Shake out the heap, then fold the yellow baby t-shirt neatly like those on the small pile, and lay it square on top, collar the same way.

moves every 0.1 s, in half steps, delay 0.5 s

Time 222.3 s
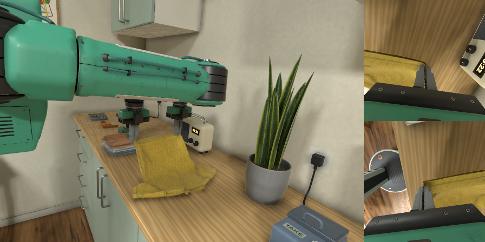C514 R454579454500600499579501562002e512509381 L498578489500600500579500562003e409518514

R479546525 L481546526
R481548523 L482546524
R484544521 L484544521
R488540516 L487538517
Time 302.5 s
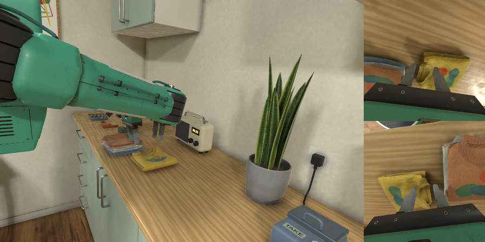C514 R450590483516599501439509579041e488527401 L475589501493599485562493422042e386526522

R503528495499502497500 L498526492499502497500
R503524495 L498524492498502499500
R502516497500502500500 L499516494
R504512498 L499510494
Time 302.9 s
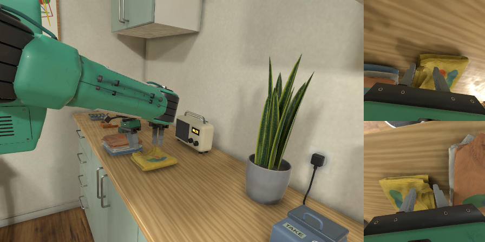C514 R451596481521597492441519579041e483529404 L475596499501597477561481423042e383530522

L500504496
hold
L499498497
hold
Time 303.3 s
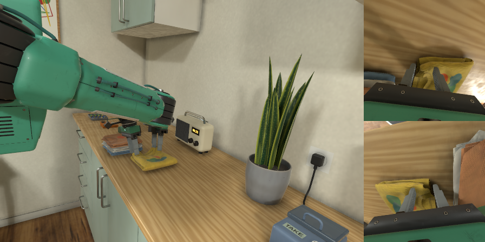C514 R451603481523597490443521579041e481532404 L475602498502597475559478422042e382533521

R499500497
R500502496 L499500497
R500504496 L500504496
R500504496 L499506494
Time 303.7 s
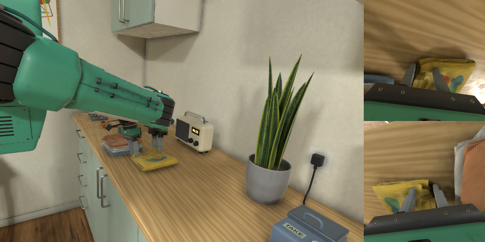C514 R452604481523597490443521580041e481532404 L475604497502597474559478422042e383534520

R499504497 L499506494
R501504498 L498506496
R502506497 L500504496
R502506497 L500504496
R500504496 L500504496
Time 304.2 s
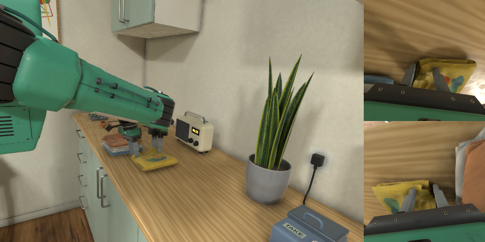C514 R452605480523597490443522580041e481533404 L476604497502597474559478422042e383534520

R502504497 L500506496
hold
hold
R502506497
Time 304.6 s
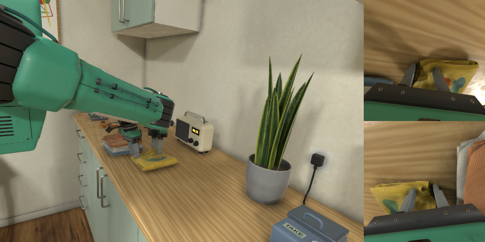C514 R452607480523597490443522580041e480533404 L475606497502597474559478422042e383535520

hold
hold
R502504497498500499492 L500504496498502499491
hold
L499502497498500499500
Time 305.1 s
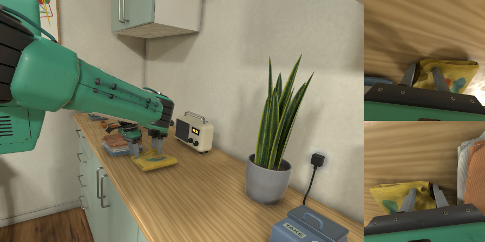C514 R452607480523597491443521580041e481534404 L475606497502597475559479422042e383535520

L499504497
R499504497
R499504497500500500497
R499504497500500500490
hold
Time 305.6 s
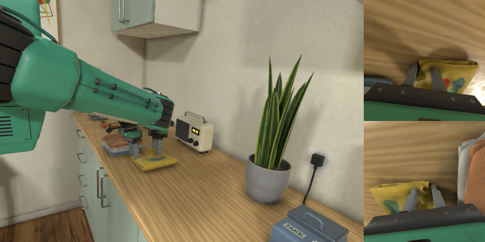C514 R452607480523597490443521579033e480534404 L475606497502597475559479422033e383535520

R502502497 L499504497500500500490
R502504497 L499504497500500500490
hold
hold
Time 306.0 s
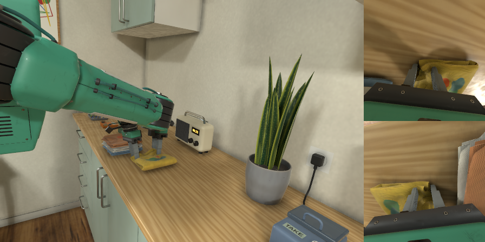C514 R452607480523597490443521579024e480534404 L475606497502597475559478422033e383535520

L500504496
hold
hold
hold
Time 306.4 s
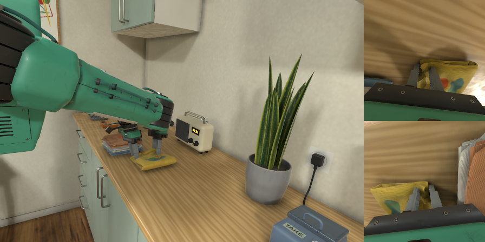C514 R452607480523597490443522579024e480534404 L475606497502597475559478422024e383535520

R501504498500500500490 L499504497498500499490
R501504498500500500490 L499504497498500499490
L498504496
hold
R501506498500500500492 L498506499502500501492
R501504498502500501492 L498506499502500501492
R499504497502500501492 L497506498502500501495
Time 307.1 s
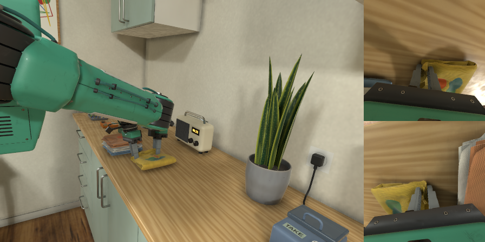C514 R453607480523597490443522579016e480534404 L476606496503597474559478422015e383535520

R501506498502500501495
R501506498500500500495 L497506501
hold
hold
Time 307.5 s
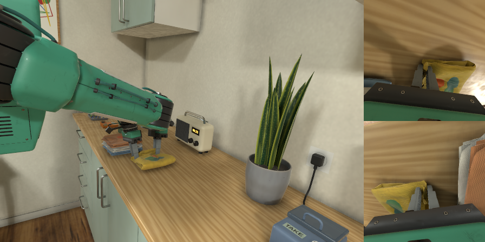C514 R453607480523597489443522579010e480534404 L476606496503597474559478422009e383536520

R501504498
hold
hold
hold
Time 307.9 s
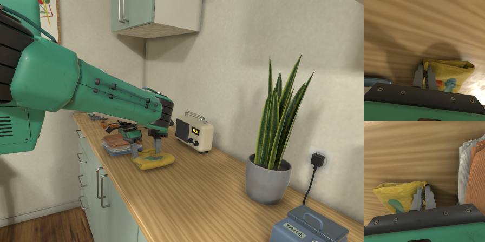C514 R453607480523597490443522579006e480534404 L476606496503597474559478422007e383535520

hold
R501500498 L497502501
R501496498503500502500 L498498499503500502500
R502488497505500503500 L499490497
R502482494505500503500 L500482496505502503500
R500474493505500503500 L500474496507502504500
R501470491505500503500 L501468491507502504500
R503468492505498503500 L503466492505500503500
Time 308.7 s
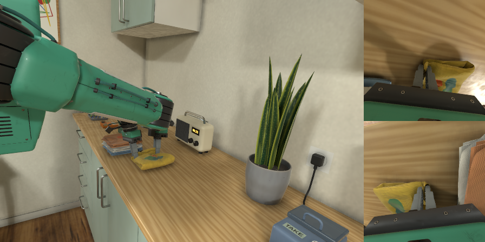C514 R453607480523597490443522579006e480533404 L476606496503597474559478422007e383535520

R502468494505498503500 L502466494505500503500
R502468494505500503500 L502468494505500503500
R500470493505500503500 L502470494507502504500
R503472492 L503472495
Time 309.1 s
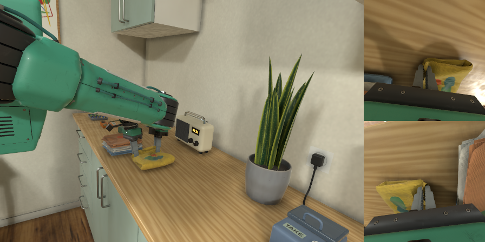C514 R453604480521597493443519580006e484532402 L476603496500597477559481421006e384534520

R502476494502498504500 L502476494505502503500
R500482496502498504500 L500480496
R500486496503500502500 L500486496503500502500
L500492496
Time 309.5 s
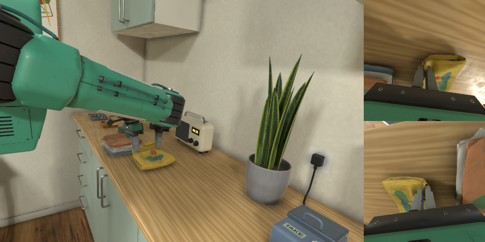C514 R453597479519598496442514580006e488529400 L476596495498598481559486420006e386531521

L500496496
hold
hold
hold
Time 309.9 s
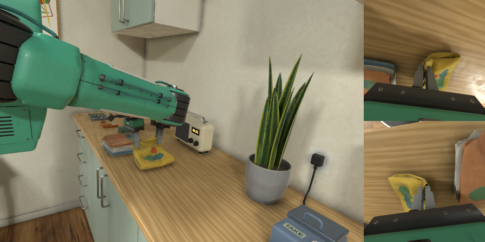C514 R454593478517599499441511580006e491527398 L477592494496599484558490419006e388529521

R500490493 L502490494
R502480489503500502500 L504480490502500501500
R504470486505502503500 L507468485504500505500
R505460484507502504500 L508460484506502506500
R506452483507500504500e525490480 L510452485507502504500
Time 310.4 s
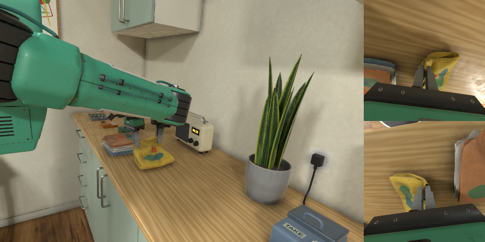C514 R454592478517599500441510580006e492527398 L477591494495599485559491419006e388528521

R505448484507500504500e523488482 L508448488507500504500
R503446488507502504500e519484486 L505446492506500506500e523468501
R501444491505500503500e516480489 L503446495e519470500
R502446494503498502500 L502444497
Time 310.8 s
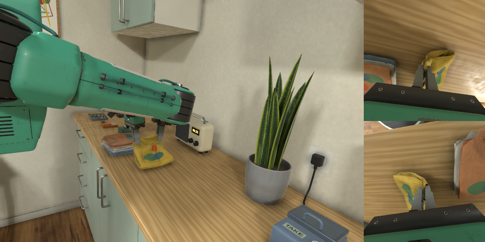C514 R455587476515599502441508581006e494526396 L478586492493599487559493419006e390527521

R499446497503498502500 L500444500502498501500
R497442501502494501500 L497440508502494501500
R497438505500490500500 L493438515500490500500
R495442508500486500500 L489444521500486500500
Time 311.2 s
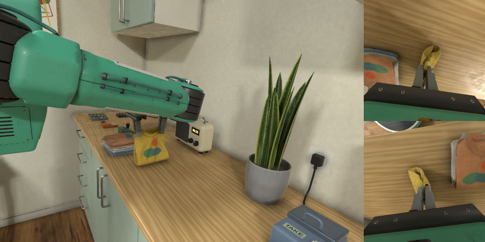C514 R456576474512599507442502581006e500522392 L480576491489599491558499419006e395522520

R495452511500484500500 L487450525500484500500
R495468511500484500500 L486466526502484501500
R496480510500484500500 L484480525500482500500
R497486512500482500500 L482488524500480500500
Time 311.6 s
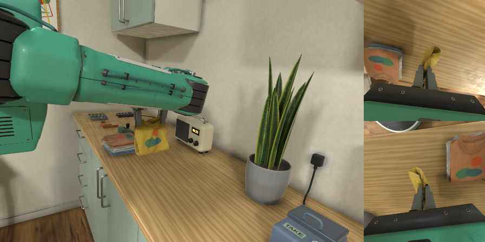C514 R456565474511599509439500579006e502517392 L480564492489599491560500420006e396516521

R496490514500480500500 L481490526500480500500
R493492515500478500500 L478492531502480501500
R495494516500476500500 L475494532502478501500
R495494516500478500500 L476496530500478500500
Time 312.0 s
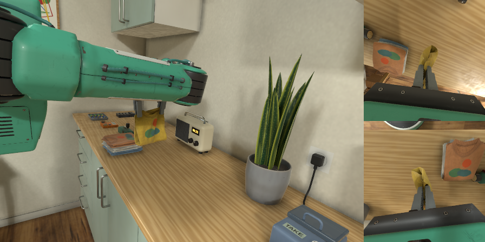C514 R455557477510599510431500572006e501511394 L477555498490599490569500428006e392513523

R496496514500480500500 L479496525500480500500e477492507
R496496510500484500500 L484496521500484500500
R497498505502488501500 L490496512501488498500
L494498506
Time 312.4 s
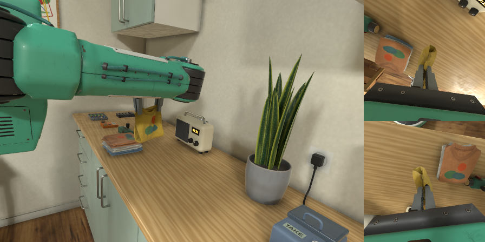C514 R455555481509599511421500561006e499509396 L472554504491599488579500439006e386512525

R499498497500498500500 L497498501502498501500
L499498497
hold
hold
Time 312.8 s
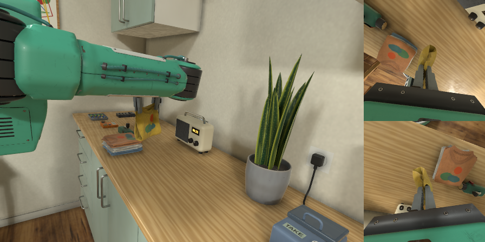C514 R454554484507599512413500550006e497508397 L469553510493599487587499450006e381511526

hold
hold
hold
hold
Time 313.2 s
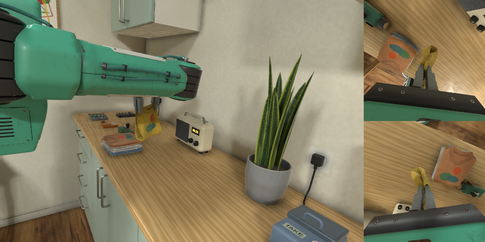C514 R454554485507599512412500548006e497508398 L468553510493599487588500452006e379511526

R502498494 L503498495 B500500501
R504498493 L507496493 B500500503
R508498491500502500500 L508496491500502500500 B500500505
R508498491 L511498490 B500500506
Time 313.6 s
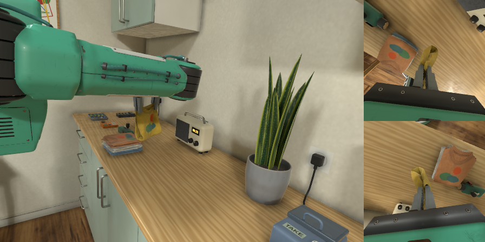C514 R454554485507599512412500548006e497508398 L468554510493599487587500452006e379511526

R509498489500502500500 L514498490500502500500 B500500507
R513498487500504500500 L517498487500504500500 B500500509
R517498485500504500500 L520498484 B500500510
R518498483500504500500 L522498483501504498500 B500500511
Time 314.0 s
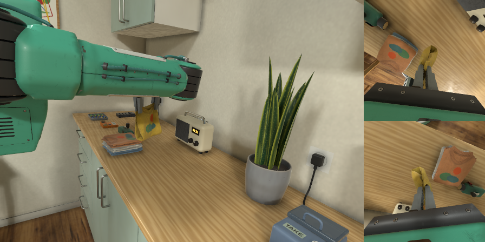C514 R454554484507599512412500548006e497508398 L468553510493599487588500452006e380511526

R518498483500504500500 L523496482501506498500 B500500512
R521496482500506500500 L527496479500506500500 B500500514
R525496480500506500500e515512484 L530498479500506500500 B500500515
R526498478500506500500e515512484 L534498477500506500500 B500500516
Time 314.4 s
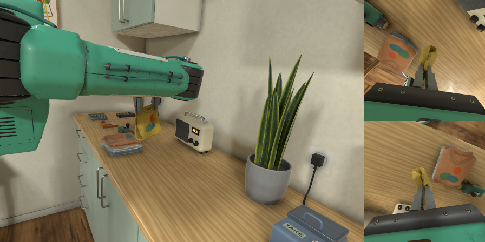C514 R454555484507599512412500548006e499508398 L468554510493599487587500452006e380511525

R528500478500506500500 L535498475503506499500 B500500517
R529498476500508500500 L536498473503506499500 B500500519
R531498477500508500500 L537498471500508500500 B500500520
R532498475500508500500 L539496473500508500500 B500500520
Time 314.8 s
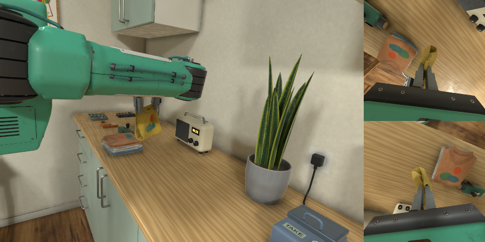C514 R454554484507599512412500548006e501508400 L468553510493599487587500451006e380511524

R533498474500508500500 L542496472501508498500 B500500521
R534498472500508500500 L544498469501508498500 B500500522
R536498473500508500500 L545498467500508500500 B500500523
R537498471500510500500 L546498468500508500500 B500500523
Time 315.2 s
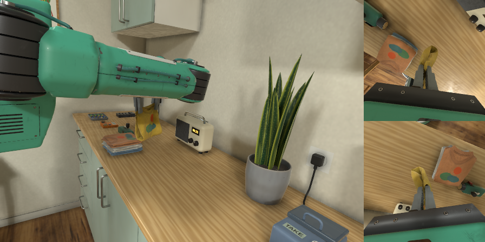C514 R454554484507599512413500549006e503510401 L468554510493599488588500452006e380511522

R538496470500510500500 L548496469501510498500 B500500524
R540496471500510500500 L548496466501510498500 B500500524
R540498471500510500500 L549496465500510500500 B500500525
R541498469498510499500 L550498466500510500500e559494478 B500500525
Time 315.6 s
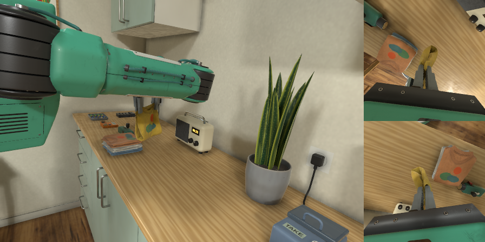C514 R454555484507599512412500548006e507510404 L469554510493599487587500452006e379511519

R541498469498510499500 L550498466501510498500e556494479 B500500526
R541498469499510502500 L549498465503510499500e557496477 B500500525
R538498470499508502500 L549498465500510500500e556496476 B500500525
R541498469500510500500 L551498464500510500500 B500500526
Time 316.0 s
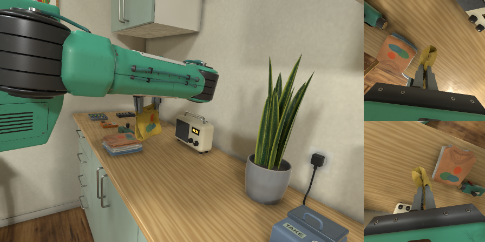C514 R454554484507599513413500549006e510510406 L469553510493599487587499451006e379511516

R541498469500510500500 L550498466501510498500 B500500526
R540498471500510500500 L549498467501510498500 B500500525
R538498470500510500500 L548498466500508500500 B500500525
R538498470500510500500 L548498466500508500500 B500500525
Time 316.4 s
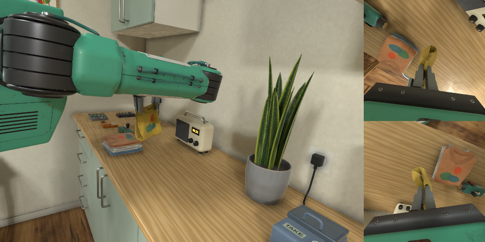C514 R454554484507599512413500549006e513510409 L469553510493599488587500451006e379510512

R537498471500508500500 L548498466501510498500 B500500524
R536498473498508499500 L546498468501510498500 B500500523
R536498473498510499500 L544498469502510501500 B500500524
R533498474500510500500 L543498470502508501500e549490472 B500500523
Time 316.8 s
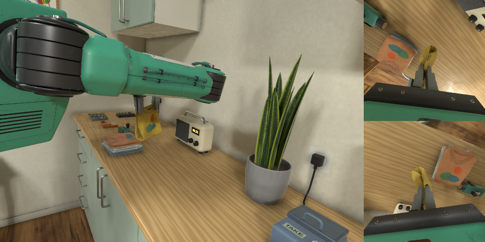C514 R455554484507599512413500549006e516511412 L469553510493599487587499451006e380509507

R533498474500508500500 L542498472501508498500e549490475 B500500522
R532498475500508500500 L539498473501508498500e549496475 B500500521
R529498476500508500500 L537496471500508500500e546498472 B500500520
R528498478500508500500 L536496473500508500500e546496472 B500500519
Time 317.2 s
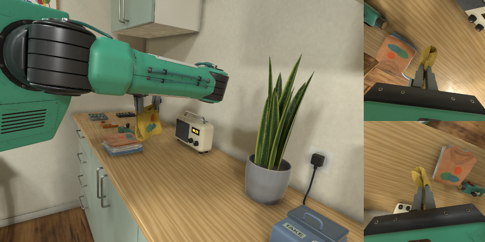C514 R455554484507599512412500548006e519511415 L469553510493599487587500451006e381509502

R526498478500506500500 L534498477501506498500e544496476 B500500518
R525498480498506499500 L531498477501506498500e538496477 B500500517
R523498482498506499500 L527498479501506498500 B500500516
R521498482500506500500 L526498481500506500500 B500500515
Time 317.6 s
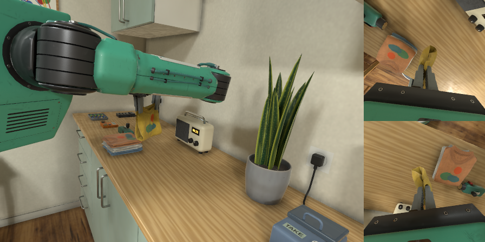C514 R455554484507599512413500549006e521511418 L469554510493599488587500451006e381507497

R520498484500506500500 L522498483500504500500 B500500514
R517498485500504500500 L521498482500504500500 B500500512
R513498487500504500500 L517498485501504498500 B500500511
R512498489 L516498486501504498500 B500500509
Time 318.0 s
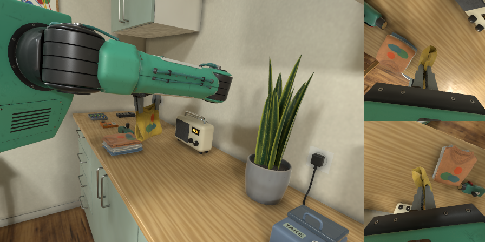C514 R455554484507599512413501548006e523511420 L469553510493599488587500451006e382506493

R511498490500502500500 L512498489 B500500508
R508498491500502500500 L511498490500502500500 B500500507
R504498493500502500500 L508498491500502500500 B500500506
R502498494 L503498495500502500500 B500500504
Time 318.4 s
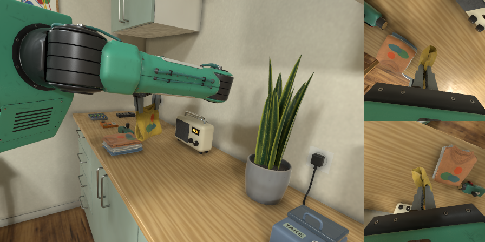C514 R455554484507599512413500548006e524511422 L469554510493599487587500452006e383506489

R500498496 L500496496
L499496497 B500500501
hold
hold
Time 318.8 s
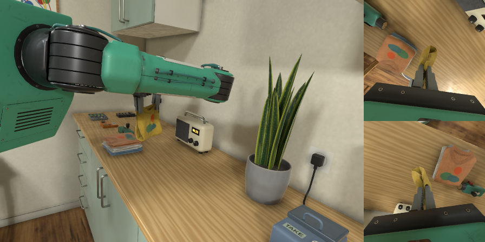C514 R455554484507599512412500548006e525511422 L469554510493599487588500452006e384506487

L497498498
hold
hold
R497498501500496500500 L493498500501496498500
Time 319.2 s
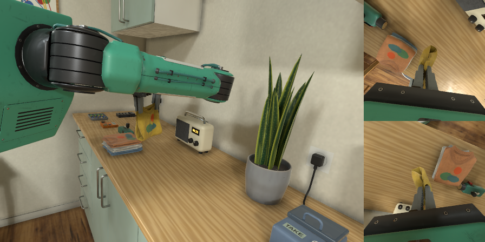C514 R455554484507599512412500548006e525511423 L469553510493599487588500452006e384505486

R497498501500492500500 L490498505501492498500
R498498503500488500500 L485498509500488500500
R498498506500486500500 L483498513500484500500
R497498508500482500500 L478498517500480500500
R496498510500478500500 L474498519500478500500
R498498511500476500500 L474498519500478500500
R498498511500478500500 L474498519502478501500
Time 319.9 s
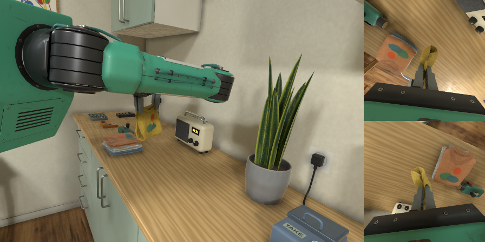C514 R455554484506599513411500546006e525511423 L468553510494599487589499454006e383506487

R498498511500478500500 L475498517502478501500
R497498512498478499500 L475498517501476498500
R499498513498476499500 L475498517501476498500
R496498514500476500500 L474498519500478500500
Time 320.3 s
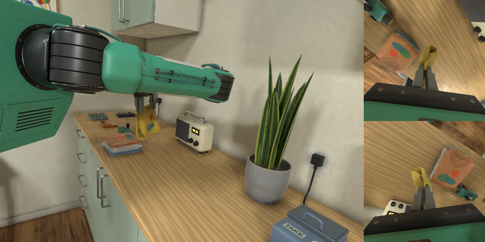C514 R455555486505599513406500534006e525511423 L465554514496599486594500466006e379507489

R496498514500476500500 L473498516500478500500
R499500513500478500500 L473498516500476500500
R498500515501478498500 L473500516500476500500
R498500515501478498500 L473500516500478500500e480498509
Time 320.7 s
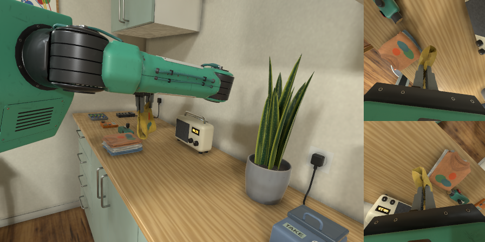C514 R455555489502599513402500518006e525511423 L460554518498599486598500482006e374508492

R496498517500476500500 L473500513500478500500
R496498517500476500500 L473498513500476500500
R498500518500478500500 L474500512500476500500
R499500516500478500500 L475500513500478500500
